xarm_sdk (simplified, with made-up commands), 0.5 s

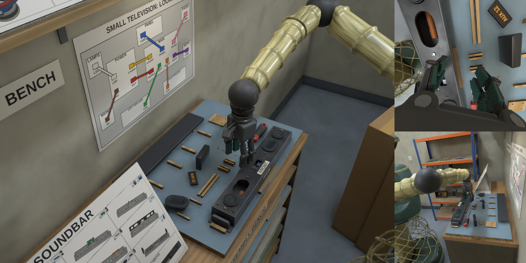R 662 -150 108, -1 0 -100, 68 -74 -1, 62. Base. Camera 631 727 897, 15 -77 -62, -98 -18 -1
arm.set_servo_cartesian([661.7, -149.8, 108.5, -179.6, 0.7, 42.6])
arm.set_gripper_position(469)
base.move(0.0, 0.0, 0.0)

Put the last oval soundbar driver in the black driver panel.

arm.set_servo_cartesian([745.6, -62.6, 100.8, -179.8, -0.1, 22.5])
arm.set_gripper_position(492)
base.move(0.1, 0.0, 0.0)
